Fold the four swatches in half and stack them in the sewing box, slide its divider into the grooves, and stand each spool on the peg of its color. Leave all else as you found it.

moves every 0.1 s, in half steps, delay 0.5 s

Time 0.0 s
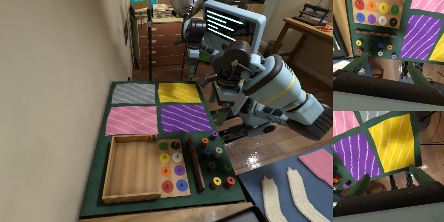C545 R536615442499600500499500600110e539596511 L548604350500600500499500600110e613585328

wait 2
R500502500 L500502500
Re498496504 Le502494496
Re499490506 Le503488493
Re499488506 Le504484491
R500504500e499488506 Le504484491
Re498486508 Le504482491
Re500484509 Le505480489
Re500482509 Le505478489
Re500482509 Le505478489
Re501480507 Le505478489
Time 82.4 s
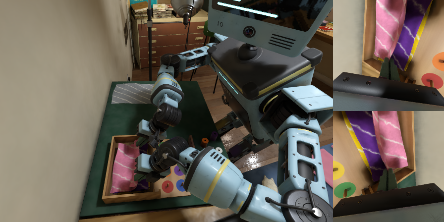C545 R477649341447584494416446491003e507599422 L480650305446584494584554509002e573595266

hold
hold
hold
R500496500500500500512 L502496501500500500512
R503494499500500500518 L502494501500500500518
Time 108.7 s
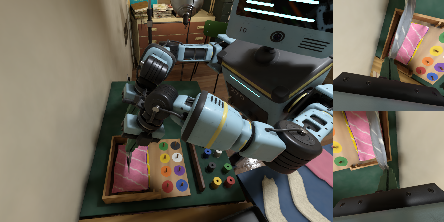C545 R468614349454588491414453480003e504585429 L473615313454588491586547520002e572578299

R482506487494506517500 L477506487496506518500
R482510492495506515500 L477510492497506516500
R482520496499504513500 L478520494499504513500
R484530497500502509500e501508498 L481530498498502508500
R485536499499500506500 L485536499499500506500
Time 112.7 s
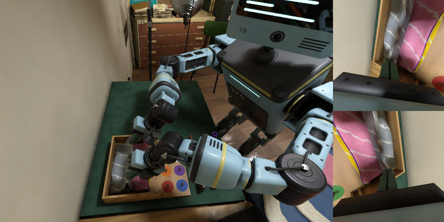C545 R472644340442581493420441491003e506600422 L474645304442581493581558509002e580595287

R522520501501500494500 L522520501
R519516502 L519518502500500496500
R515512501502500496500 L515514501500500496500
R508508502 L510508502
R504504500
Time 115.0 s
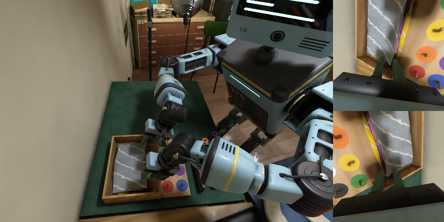C545 R485646342453588495412453490024e506602422 L489648306453588495587547510023e586593281

R504478500501502483500 L504478500501500485500
R502488501 L502490501
R502496501501500498500 L500496500501500498500
R500500500
L500500500
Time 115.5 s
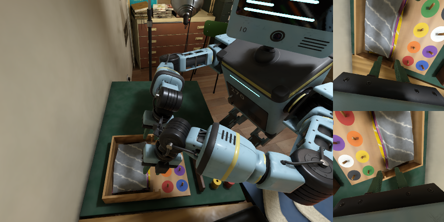C545 R490634342474597497404474489035e507596420 L493636306474597497596526511034e580585288

R499500502500500500505 L502502501
R505500513495500497500 L514502502499500497500
R510502527489500495516e478508543 L531500506500500496500
R515502543482498492500 L550500510502500492500e527488475
R521502554476498489529 L567502514501500489500
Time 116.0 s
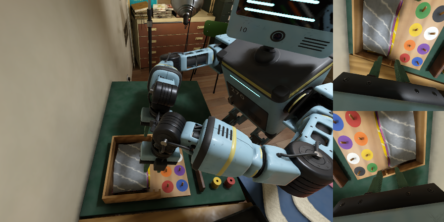C545 R490632342479598498403479489035e507596419 L493633306479598498597521511034e579584289

R524502562474498485500 L575506515501500487500
R526502563474498485523 L575508515501500487500
R524502562472498485500 L575508515501500487500
R525504560472498485514 L576510518501500487500e533494478
R522508561474498485500 L574516517501500489500
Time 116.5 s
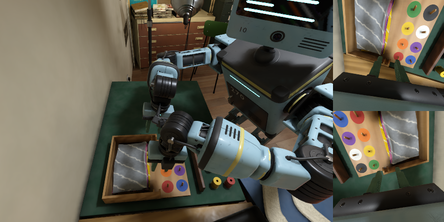C545 R493632349484598488402482490046e503598428 L501634308483599498598517511034e583583286

R523512559475496488514 L572524516502500490500
R522518557475496488500 L570534515502500492500
R520522551476496489507 L564540515501500494500
R515520543482496492500 L550536512501500494500
R511516529487498494500 L534528507
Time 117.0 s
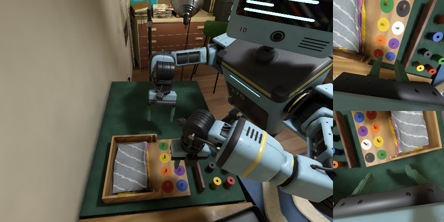C545 R500633368497592460401494492090e499611462 L523636313494600499599506511034e594582277

R505508513 L519514502
R502504505498500499500
R500500500 L500500500
hold
hold
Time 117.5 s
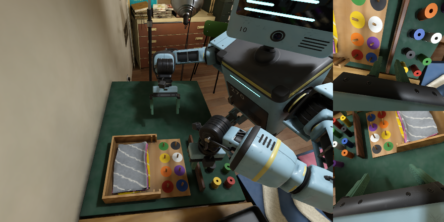C545 R504638380506582444401500489110e505618484 L538645316499600499599501511034e601587272

hold
L500510500
L500520500
L500528500
L497532501e495508502
Re499496502 L498534499
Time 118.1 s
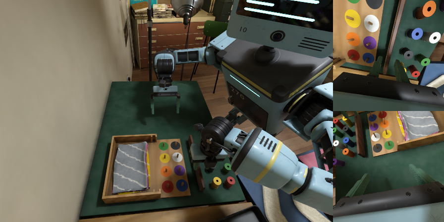C545 R505638381506582443401500489110e506619485 L539646316500600500599500511034e602587272

L500532500
L500528500
L500524500
L498512499
L500504500
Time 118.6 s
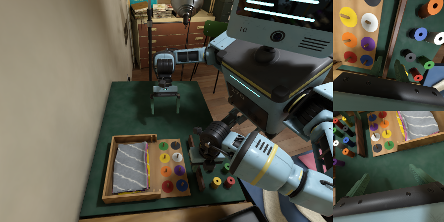C545 R505638381506582443401500489110e506619485 L539652316500600500599500511034e601589272

hold
L500500500500500500481
hold
hold
hold
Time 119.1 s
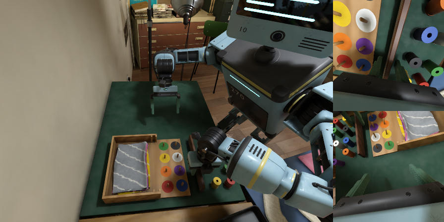C545 R505638380506582443401500489110e506618485 L539658316500600499599500511034e601592272

L500500500500500500485
hold
hold
hold
hold
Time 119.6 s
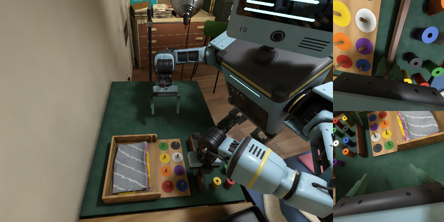C545 R505638381506582443401500489110e506618485 L539658316500600499599500511015e601592272

hold
L500492500
L500484500
L500472500
L500466500
L498460499
L497460501
L496464500
L491470500
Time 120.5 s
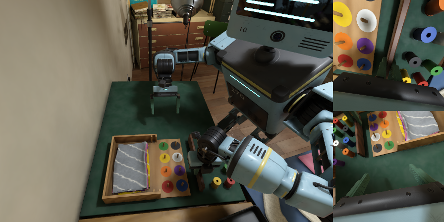C545 R505638381506582443401500489110e506618485 L539656316500600499599500511011e601591272

L478476499
L467480495
L454482494
L445484494e466490521
L443488495e461490526
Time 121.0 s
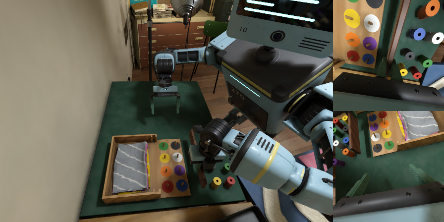C545 R505638381506582443401500489110e506618485 L538647316500600499599500511011e601587272

L443492493e464496525
L447496495e463498527
L452500495
L453500496
L454502494
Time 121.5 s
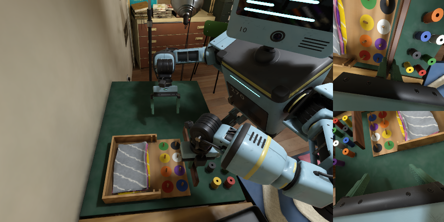C545 R505639381506582443401500489110e506618485 L527641315500600500599500511011e592585278

L452500495
L452502495
L453504496
L456506495
L462506496
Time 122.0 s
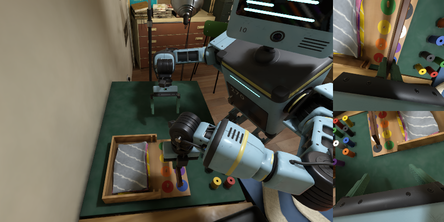C545 R505638381506582443401500489110e506618485 L514641314500600500599500511011e585585283

L469504496
L477504498502500501500
L483504499
hold
hold
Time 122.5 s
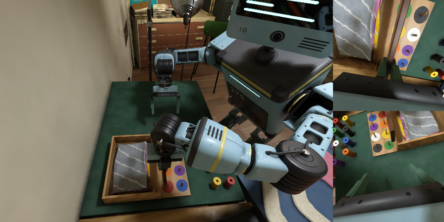C545 R505638381506582443401500489110e506618485 L501642312500600500599500511011e575587294

hold
L501504498
L498508499500502500500
L498510499
L500508500
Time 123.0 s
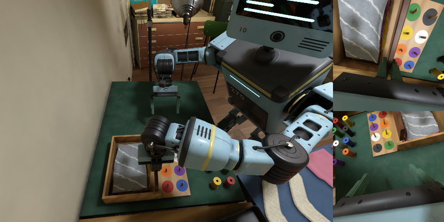C545 R505638381506582443401500489110e506618485 L496643312500600500599500511011e572588297

L500506500e500498500
L500508500e500498500
L500510500e500500500
L501512498
L501510498
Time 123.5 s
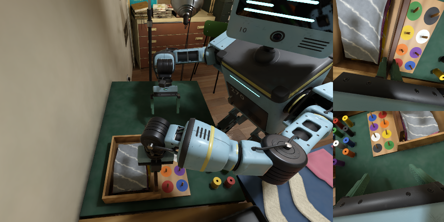C545 R505638381506582443401500489110e506618485 L496644311500600500599500510011e572589297

hold
hold
hold
L501500498
L500496500
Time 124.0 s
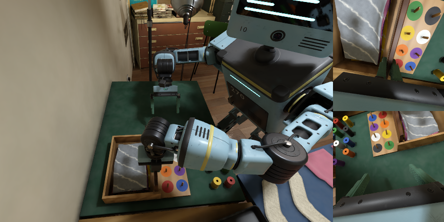C545 R505638381506582443401500489110e506618485 L496645312500600499599500510012e572588297

L502496501
L503496504502498501500
hold
L502498501
hold
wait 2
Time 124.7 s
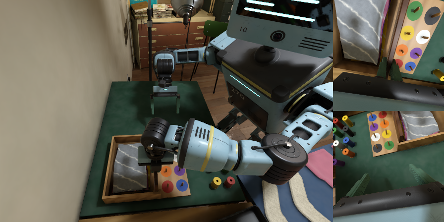C545 R505638380506582443401500489110e506618485 L496645312500600500599500510011e572588297

L500502500503500499500
L500504500
L500504500503500499500
L500504500502500501500
L500504500504500502500
L500504500
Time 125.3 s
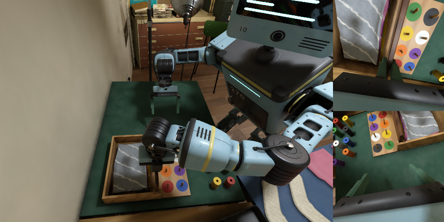C545 R505638381506582443401500489110e506618485 L496645312500600501599500511011e572588296

L500504500504500500500
hold
hold
hold
L501506498
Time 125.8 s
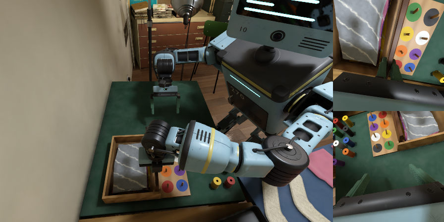C545 R505638381506582443401500489110e506618485 L496646312500600503599500511011e572589296

L501512498
L500518500
L500518500
L500520500
L500520500
